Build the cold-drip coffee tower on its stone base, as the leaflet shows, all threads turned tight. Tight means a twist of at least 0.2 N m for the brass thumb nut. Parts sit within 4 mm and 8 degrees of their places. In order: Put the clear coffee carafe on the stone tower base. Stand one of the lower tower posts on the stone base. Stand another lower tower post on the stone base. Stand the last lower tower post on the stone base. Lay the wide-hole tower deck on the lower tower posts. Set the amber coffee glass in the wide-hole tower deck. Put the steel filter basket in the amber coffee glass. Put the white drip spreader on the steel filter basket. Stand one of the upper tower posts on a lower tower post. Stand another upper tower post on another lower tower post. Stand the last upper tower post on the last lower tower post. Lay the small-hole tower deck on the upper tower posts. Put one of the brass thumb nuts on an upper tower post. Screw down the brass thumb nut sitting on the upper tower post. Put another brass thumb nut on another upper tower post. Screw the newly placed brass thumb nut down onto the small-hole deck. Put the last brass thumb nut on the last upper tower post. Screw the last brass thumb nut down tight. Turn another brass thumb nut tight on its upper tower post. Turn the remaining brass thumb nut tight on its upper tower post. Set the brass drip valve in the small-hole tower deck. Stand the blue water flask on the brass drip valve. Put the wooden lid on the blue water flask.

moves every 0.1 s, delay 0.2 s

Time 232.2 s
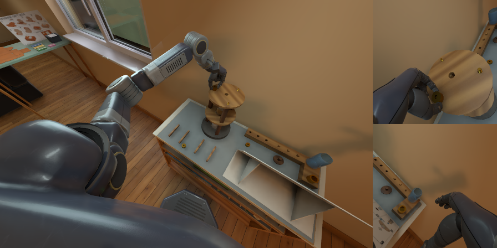C555 R669602261500600500539500592096t515488623i521606624m504606625r487607622l472604602e612598202 L537597379500600500409500458011t512472625i518436626m507455569r490458562l479459556e447571337 E523555

Lt498503500i501498500
Lt498504500i502496500
Lt500503499i501497499
Lt502502500i498497500
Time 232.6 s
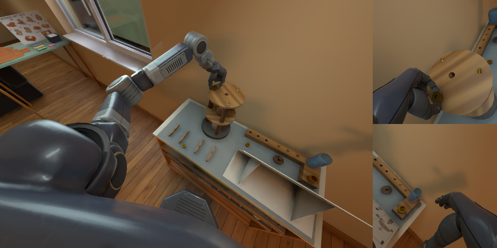C555 R669602261500600500539500592096t515488623i521606624m504606625r487607622l472604602e612598202 L537597379500600500409500458013t510473625i520435626m507455569r490458562l479459556e447571337 E523555

Lt504502500i496498500
Lt505501500i495498500
Lt504498500i497501500
Lt502493499i499506499
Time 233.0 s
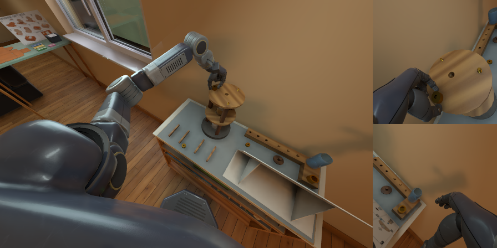C555 R669602261500600500539500592096t515488623i521606624m504606625r487607622l472604602e612598202 L537597379500600500409500458017t512476624i518433626m507455569r490458562l479459556e447571337 E523555

Lt501488498i500511498
Lt501487498i501513498
Lt499489498
hold
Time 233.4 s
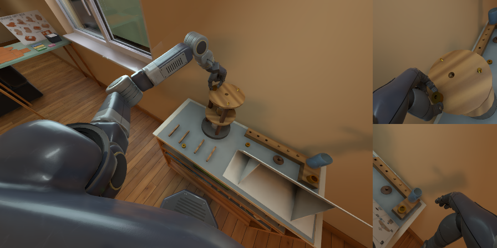C555 R669602261500600500539500592096t515488623i521606624m504606625r487607622l472604602e612598202 L537597379500600500409500458013t515473624i515435625m507455569r490458562l479459556e447571337 E523555

Lt498489497i502511497
hold
Li503511497
hold
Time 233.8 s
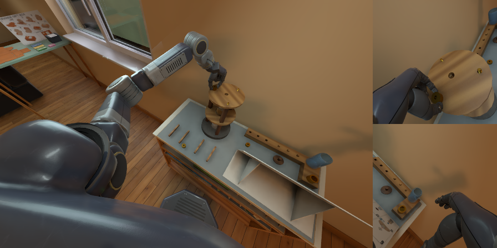C555 R669602261500600500539500592096t515488623i521606624m504606625r487607622l472604602e612598202 L537597379500600500409500458012t513472624i515436626m507455569r490458562l479459556e447571337 E523555

hold
hold
hold
Lt501492498i501507497
